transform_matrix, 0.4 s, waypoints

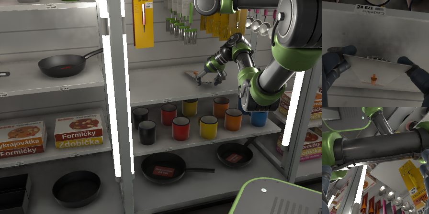R 264 -216 1059, 0 0 -100, 100 0 0, 126, tips 0 -75 146, 12 74 147, -12 74 147. L 489 -331 593, 35 -36 -86, 70 71 -1, 63, tips 0 41 145, 12 -35 146, -12 -42 147. Camera 49 881 1108, 44 -78 -45, -87 -49 -1
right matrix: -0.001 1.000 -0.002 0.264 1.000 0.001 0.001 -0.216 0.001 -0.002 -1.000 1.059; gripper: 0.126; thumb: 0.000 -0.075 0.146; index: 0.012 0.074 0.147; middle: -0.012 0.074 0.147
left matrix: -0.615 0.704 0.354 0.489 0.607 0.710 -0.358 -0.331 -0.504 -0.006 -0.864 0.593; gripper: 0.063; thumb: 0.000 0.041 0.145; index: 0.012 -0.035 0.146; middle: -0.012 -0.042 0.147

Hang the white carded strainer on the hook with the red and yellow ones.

right matrix: -0.001 1.000 -0.001 0.264 1.000 0.001 0.000 -0.215 0.000 -0.001 -1.000 1.059
left matrix: -0.594 0.673 0.440 0.456 0.533 0.739 -0.412 -0.256 -0.603 -0.010 -0.798 0.616; gripper: 0.048; thumb: 0.000 0.020 0.141; index: 0.012 -0.014 0.142; middle: -0.012 -0.021 0.143
